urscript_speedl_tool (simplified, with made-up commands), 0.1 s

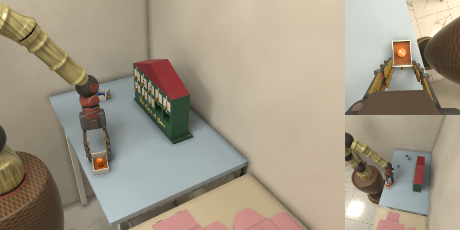R -276 850 909, 8 97 -25, -96 0 -29, 55. Base. Camera 881, 1 59 81, 100 -1 0

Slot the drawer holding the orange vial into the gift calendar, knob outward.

speedl(in_tool([-0.010, -0.022, -0.023, 0.06, 0.00, -0.21]), a=5)
rq_move(153)
set_base([0.000, 0.000, 0.00])
